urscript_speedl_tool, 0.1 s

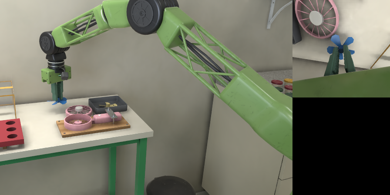R -336 503 1244, 0 100 0, -62 0 -78, 14. Camera 1369, 2 35 94, 100 -5 0

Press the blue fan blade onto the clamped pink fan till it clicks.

speedl(in_tool([0.201, 0.049, -0.065, 0.00, 0.00, 0.00]), a=5)
rq_move(254)
